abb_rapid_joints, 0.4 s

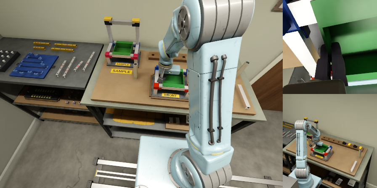R joints -27 28 -14 116 0 43 -5, 486 123 108, 0 0 -100, 0 -100 0, 3. Torso joints 534. Base. Camera 10 192 658, 54 6 -84, 10 -99 0
MoveAbsJ [-27.0,27.9,-14.0,116.5,-0.1,42.6,-5.0], vmax, fine, tool0;
g_MoveTo 3.2;
Set_torso [534.0];
Set_base [0.0,0.0,0.0];

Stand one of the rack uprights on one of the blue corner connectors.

MoveAbsJ [-27.3,27.6,-14.1,116.3,-0.5,43.2,-4.8], vmax, fine, tool0;
g_MoveTo 17.1;
Set_base [0.0,-0.2,0.0];
